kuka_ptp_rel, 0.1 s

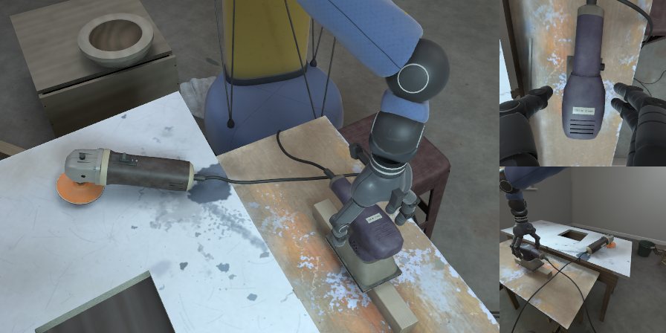R joints 96 10 -125 59 -63 23 39, 976 -84 149, -1 1 -100, -24 97 1, 107, tips 0 -65 177, 15 65 178, -15 65 178. Torso joints 626. Camera 1474 -424 997, -62 14 -77, 22 98 0

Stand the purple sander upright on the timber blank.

PTP_REL {A1 1.05, A2 0.28, A3 0.47, A4 0.64, A5 -0.93, A6 0.32, A7 -0.05}
GRIP(110.3)
